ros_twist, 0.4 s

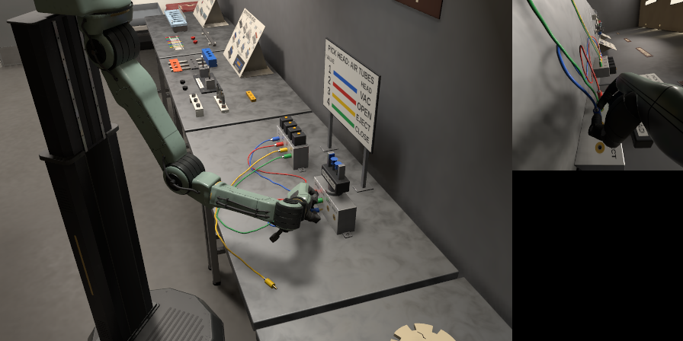R 621 154 930, 43 59 -68, -61 75 26, 3, tips 23 40 129, 24 69 131, 8 54 75, -14 51 68. Base. Camera 956 -1050 1862, -34 77 -53, 92 38 -4

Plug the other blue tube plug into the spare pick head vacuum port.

twist: {linear: {x: 0.012, y: 0.011, z: -0.005}, angular: {x: 0.00, y: 0.00, z: 0.00}}
gripper: {position: 0.000}
thumb: {thumb_x: 0.000, thumb_y: -0.003, thumb_z: 0.000}
index: {index_x: -0.003, index_y: 0.005, index_z: 0.001}
middle: {middle_x: 0.000, middle_y: 0.000, middle_z: 0.000}
ring: {ring_x: 0.000, ring_y: 0.000, ring_z: 0.000}
cmd_vel: {linear: {x: 0.000, y: 0.000}, angular: {z: 0.000}}
